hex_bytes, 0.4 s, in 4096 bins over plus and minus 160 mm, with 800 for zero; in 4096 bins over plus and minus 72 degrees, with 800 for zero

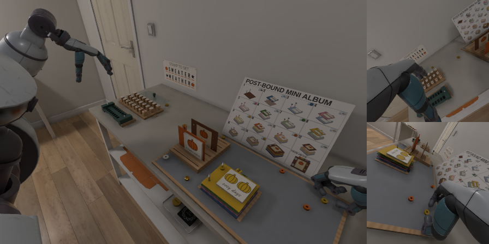R 452 537 340, -2 100 3, -48 -4 88, 14, tips 24 34 133, 26 82 135, 9 54 93. L -423 270 823, 0 100 0, -76 0 -65, 119, tips 21 14 152, 30 -130 154, 6 -130 154. Base. Camera 1353, -2 55 83, 100 3 0

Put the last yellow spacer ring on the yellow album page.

7E5895910800800800E13800800800800800800800800800800800800800800800000800800800800800800800800800800800800
